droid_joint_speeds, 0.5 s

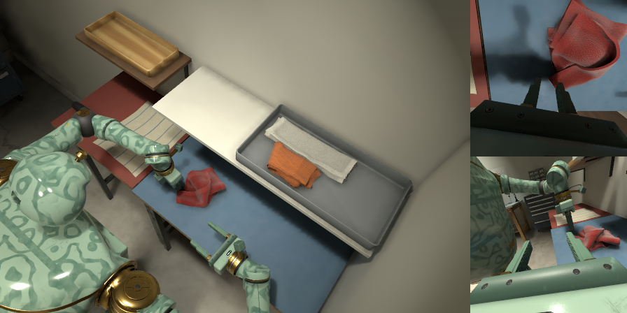R joints 77 89 -96 121 -21 62 -136, 359 -222 934, 5 99 -11, 100 -5 0, 69. L joints 85 19 -82 106 -147 108 44, 465 6 839, 12 -11 -99, -13 -99 10, 30. Torso joints 234. Base. Camera 96 -479 1960, 45 29 -84, 60 -80 5

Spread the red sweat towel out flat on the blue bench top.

[0.00, 0.00, 0.00, 0.00, 0.00, 0.00, 0.00, 0.38, -0.07, -0.08, -0.17, -0.13, 0.00, -0.24, 0.13, 0.72, 0.000, 0.000, 0.000, 0.000]
